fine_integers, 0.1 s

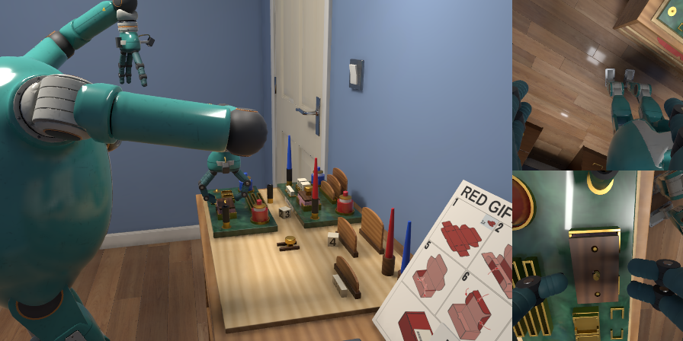R 419 -141 73, -2 1 -100, -88 47 3, 52, tips 0 -35 133, 12 34 133, -12 34 133. L 358 254 383, 0 -1 -100, 0 -100 1, 126, tips 0 75 145, 12 -74 147, -12 -74 147. Base. Camera -181 -1047 507, 59 75 -31, 78 -62 -3
41859,-14115,7312,16160,-26780,-359,5232,0,-3534,13251,1152,3407,13345,-1151,3408,13345,35798,25353,38331,31334,-6,-54,12610,0,7515,14544,1151,-7405,14655,-1152,-7405,14655,0,0,0

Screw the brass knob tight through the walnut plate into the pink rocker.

41870,-14113,8605,16162,-26782,-362,5268,0,-3543,13247,1151,3439,13352,-1152,3440,13352,35798,25355,38325,31334,-5,-56,12610,0,7515,14544,1151,-7405,14655,-1152,-7405,14655,-9,-8,0
